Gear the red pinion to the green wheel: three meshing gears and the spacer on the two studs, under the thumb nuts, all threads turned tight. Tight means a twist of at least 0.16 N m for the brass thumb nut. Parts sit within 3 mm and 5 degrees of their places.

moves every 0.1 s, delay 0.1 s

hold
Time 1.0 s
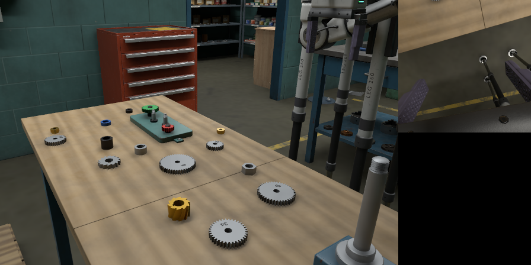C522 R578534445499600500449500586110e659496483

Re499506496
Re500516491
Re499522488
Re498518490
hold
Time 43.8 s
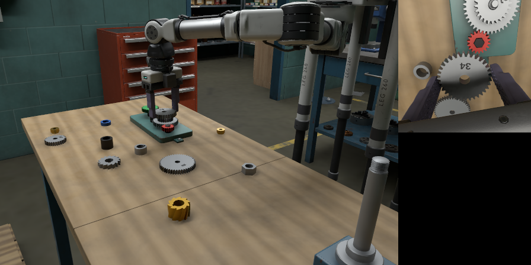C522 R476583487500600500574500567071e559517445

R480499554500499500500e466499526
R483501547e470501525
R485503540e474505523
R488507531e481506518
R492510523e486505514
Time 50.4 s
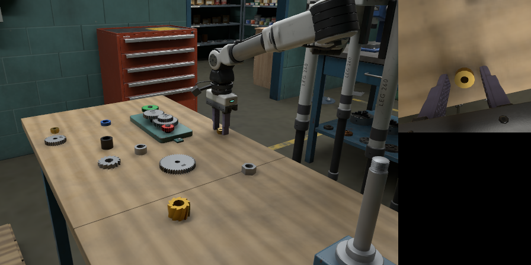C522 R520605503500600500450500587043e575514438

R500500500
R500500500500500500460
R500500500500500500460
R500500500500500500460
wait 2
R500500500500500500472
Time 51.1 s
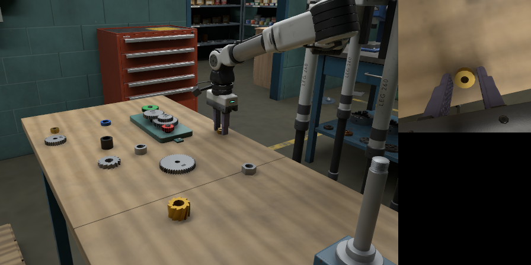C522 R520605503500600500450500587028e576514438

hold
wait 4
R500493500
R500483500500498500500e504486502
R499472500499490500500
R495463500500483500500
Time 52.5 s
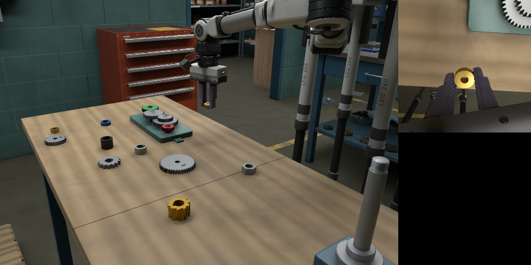C522 R507583505500600500421500562026e570507442

R449501506499479501500
R456503505500479501500e469503519
R463506504500480501500
R471509503500485501500
R479512502499492501500
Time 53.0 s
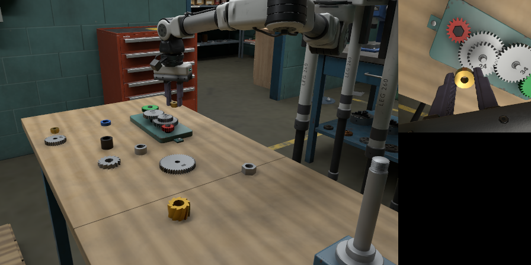C522 R483583508501600500405501530026e551510452

R488511501500497501500
R495509500
R499505499500500500500
R500502500
hold
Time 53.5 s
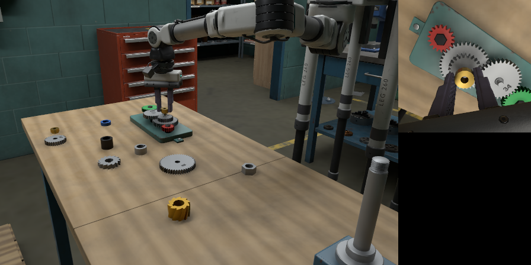C522 R475589508500600500402500519026e546513455

hold
hold
R501500501
hold
R500501501
hold
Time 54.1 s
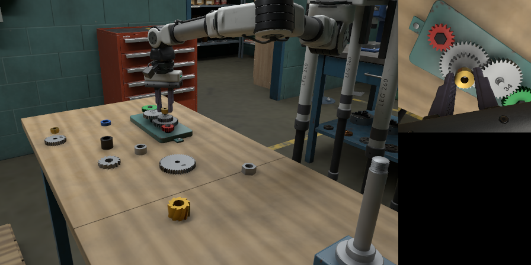C522 R475589509500600500402500519026e546513455

R500502500
R500503500
R500504500
R500503500
R500502500
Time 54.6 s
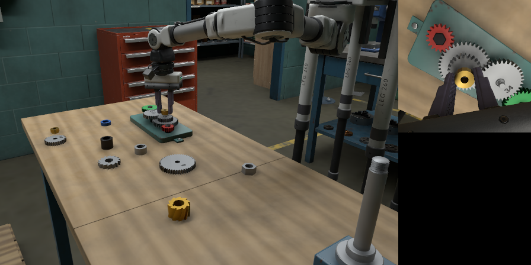C522 R475590509500600500402500519026e546514455

hold
hold
R500501500500524500500e500501500
R500501501500549500500
R500501501500558500500e500508498
R500501501501558499500
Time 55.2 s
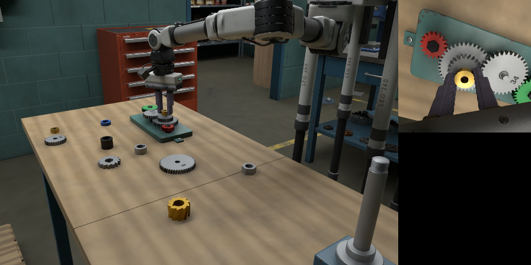C522 R475590509500600500414500552026e546516455

R500501501501559499500e499508499
R500501501500559499500
R500501501500559500500e500505499
R500501501501559499500
R500501501501559499500e499505500
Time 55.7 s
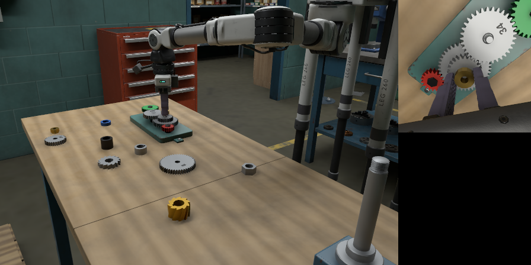C522 R475590509500600500507500600026e546519454

R500501501501558499500
R500501501501558500500e500506499
R500501501501559499500
R500501501501559499500e499506500
R500501501501558499500
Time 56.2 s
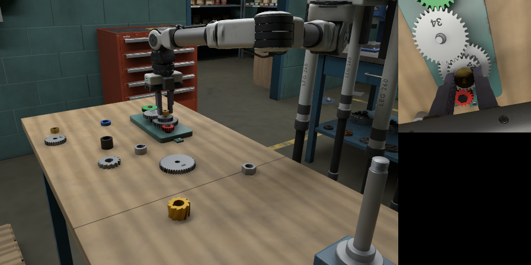C522 R475591509500600499592500539026e546522453

R500501501501558499500e498504501
R500501501501558499500
R500501501501559499500e498504501
R500501501501559499500
R500501501500558499500e498505501
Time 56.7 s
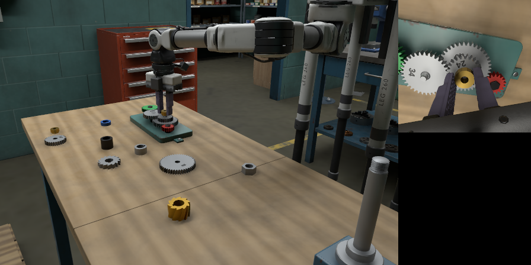C522 R475591509499600500577500436026e546525453

R500501501500558499500e500502500
R500501501500558499500
R500501501500554499510e499502501
R500500501500534499500
R500500501500513499500
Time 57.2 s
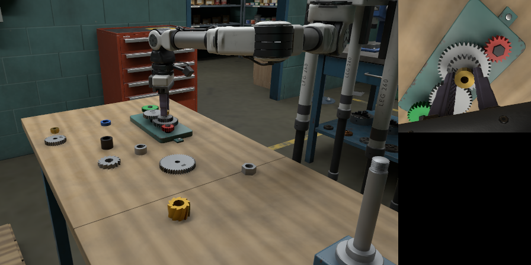C522 R475591509499600500490500401026e546526453

hold
hold
hold
R500500500500495500500
R500500500500475500500
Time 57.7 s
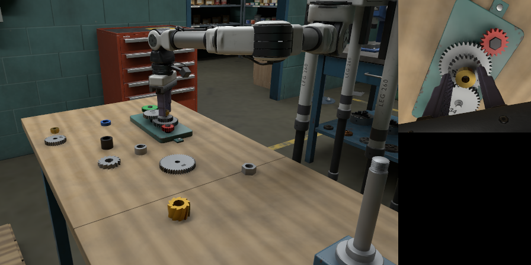C522 R475591509500600500469500405036e546527453

R500500500500453501500e500498500
R500500500499443501500
R500500500499441500500e501494500
R500500500500441500500
R500499499500441501500e500497500
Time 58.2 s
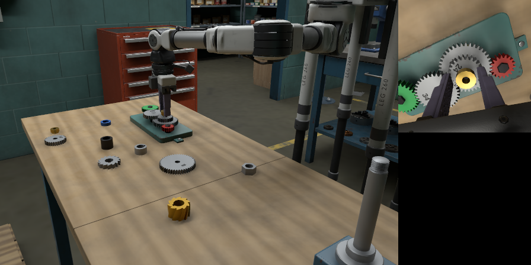C522 R475591509500600500538500407036e546525453

R501500500500440501500e499495501
R501501500499440500500
R500501500500441500500e498496502
R499500500500441500500
R500499500499441500500e500494501
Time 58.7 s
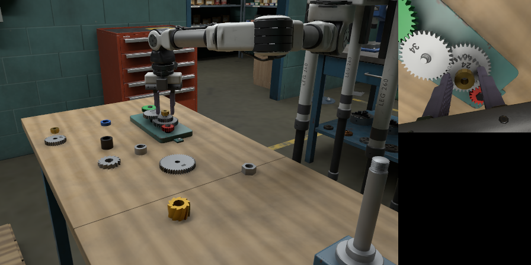C522 R475591509500600500600500505036e546523453

R500500500499441501500
R500500500499441501500e500494501
R500500500500441500500e500493501
R500500500500441500500
R500500500500440501500e500494501
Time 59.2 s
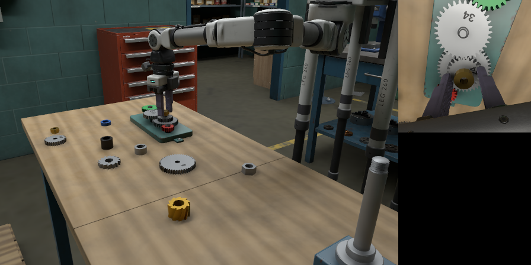C522 R475591509500600500540500592036e546520454

R500500500499440501500
R500499500499441500500e500491502
R500500500500441500500
R500500499500441501500e501492501
R500500499500441501500e500491502
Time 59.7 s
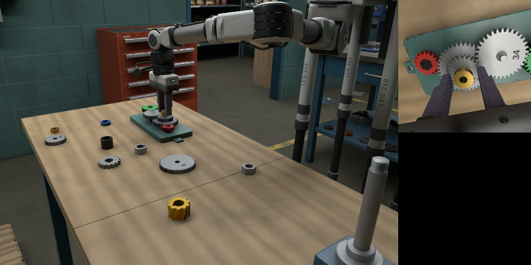C522 R475591509500600500435500576036e546517455

R500500500500441500500e500489503
R500500501500441500500
R500500500499444500464
R500500500500464500500e500493502
R500500500500485501500
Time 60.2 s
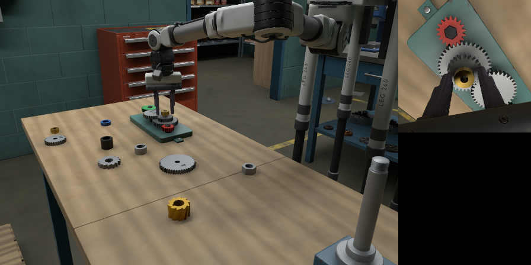C522 R475591509500600500403500477036e546513456

hold
hold
hold
hold
hold
R500500500500525499500
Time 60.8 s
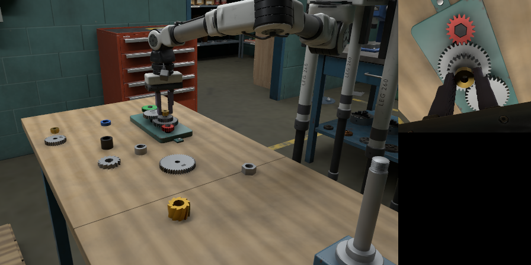C522 R475591509500600500407500464026e546511456

R500500500500550499500e500509497
R500500500501559499500
R500500500501559499500e500508498
R500500500501559499500
R500500500500560499500e500509498
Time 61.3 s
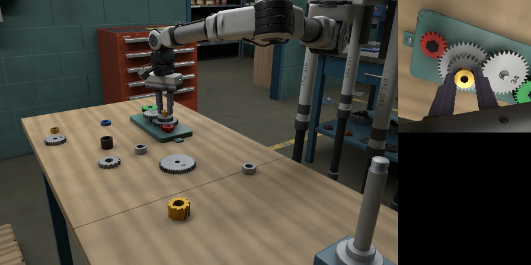C522 R475591509500600500415500553026e546515455

R499500500500560499500e499508499
R499500500500559499500e500505499
R499500500500559499500
R499500501500560500500e500506499
R499500501501560500500
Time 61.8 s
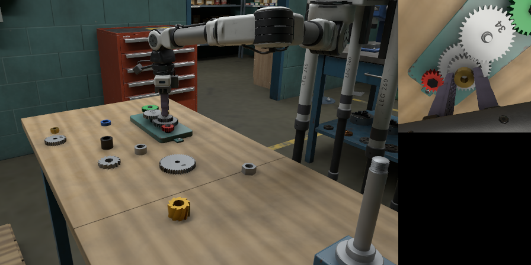C522 R475591509500600500499500600026e546520454

R499500501501560499500e499505500
R499500501501559499500
R499500502501559500500e499505500
R499500502501560500500
R500500502501560499500e499505500
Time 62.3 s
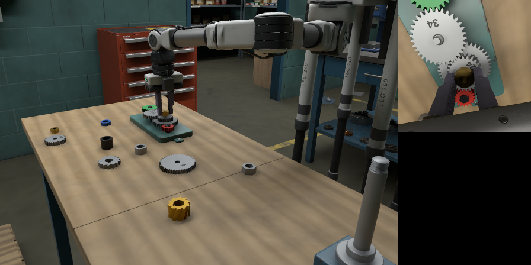C522 R475591508500600499594500534026e546522453

R500500502501560499500
R500500502501560499500e501504499
R500500502501560498500
R500500502501559498500e500503500
R501500502501559499500
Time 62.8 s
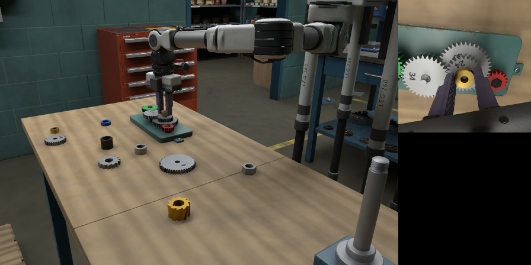C522 R475591508500600499571500430026e546525453

R501500502501560499500e498502501
R501500502501560499500
R501500501501556499510e500501500
R501500501500535499509
R501500501500512499500
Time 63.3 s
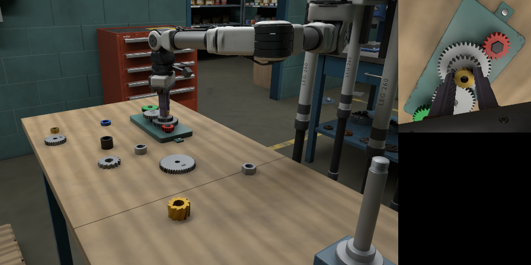C522 R475591509499600500474500403026e546527453

hold
R500500500500496500500
R500500500500475500500
R500500500500453500500e500499500
R500500500500443500500
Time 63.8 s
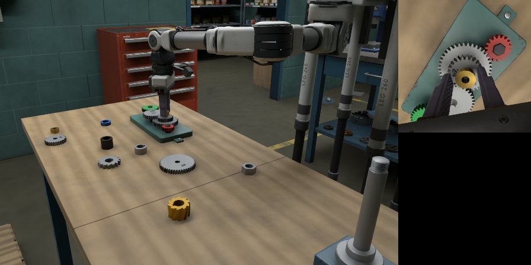C522 R475591509500600500495500400035e546527453

R500500500499441501500e499497501
R500500500499441501500e499496501
R500500500500441500500e501494500
R500500500500440500500
R500500500499440500500e499497501
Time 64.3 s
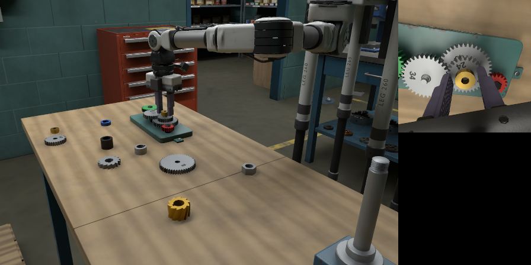C522 R475591509500600500581500442035e546525453

R500500501499441501500e499495501
R500500500499441501500e501494500
R500500500500441500500
R500500499500441500500e501495500
R500500500499441500500
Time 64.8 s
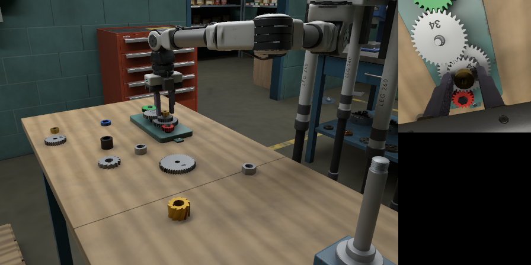C522 R475591509500600500582500557035e546523453

R500500500499441500500e500493501
R500500500500441501500
R500499500500441501500e500494501
R500500500500440500500e500491502
R500500500499440500500
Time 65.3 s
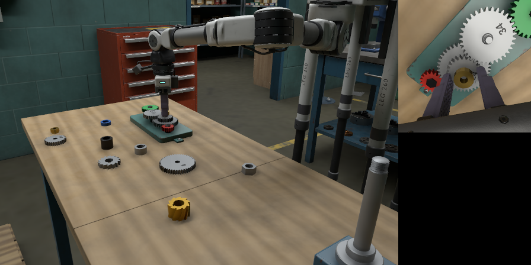C522 R475591509500600500485500599035e546520454

R500500500499441500500e499494502
R500500500500441501500e501491501
R500500500500441501500
R500500500500441500500e500492502
R500500500499441500500
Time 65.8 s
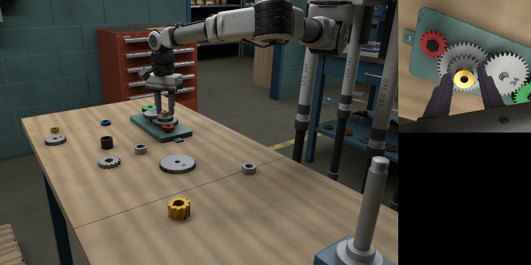C522 R475591509500600500404500530035e546516455

R500500500499445501465e499492503
R500500500500464501500
R500499500500485500500
R500500500
hold
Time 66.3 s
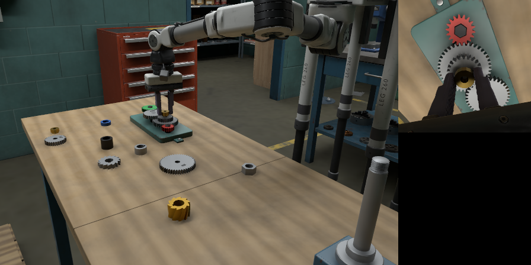C522 R475591509500600500407500464026e546512456

R500500500500500500500
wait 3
R500500500500525500500e500503499
R500500500501550499500
R500500500501559499500e500508498
R500500500501559499500
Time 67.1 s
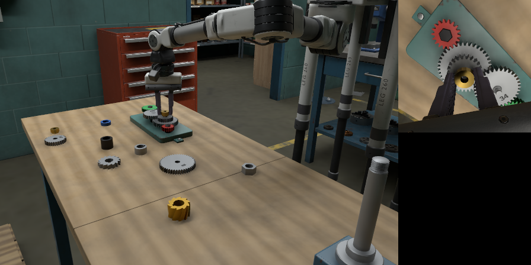C522 R475591509500600500401500511026e546514455

R500500500500559499500e500508498
R500500500500559499500e499508499
R500500500500560499500e500505499
R499500500500560499500
R499500501500560499500e500506499
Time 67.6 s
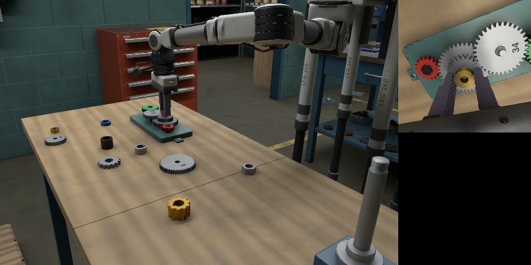C522 R475591509500600500466500594026e546518454

R499500501501560499500
R499500501501560499500e500506499
R499500501501559500500
R499500501501559500500e499504500
R499500501501560500500
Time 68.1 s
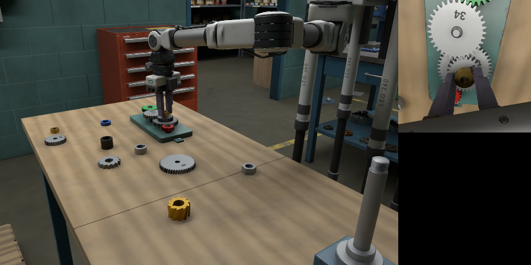C522 R475591508500600499570500571026e546522453

R500500502501560500500e499505500
R500500502501560499500
R500500502501560499500e500503500
R500500502501560499500
R500500502501560499500e498504501
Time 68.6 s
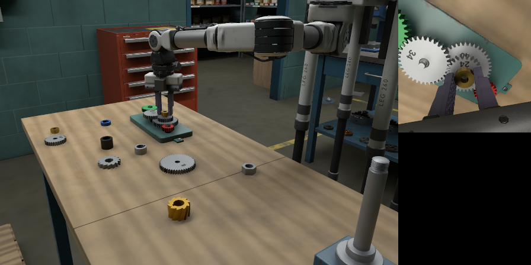C522 R475591508499600499595500467026e546524453

R500500502501559498500
R500500502501559499500e498504501
R500500501500560499500
R501500501500560499500e500502500
R501500501501556499510
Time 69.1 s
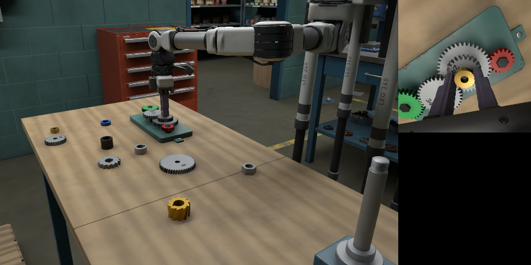C522 R475591509500600500523500403026e546527453

R501500501500535499509
R500500501500512499500
hold
R500500501500500500500
hold
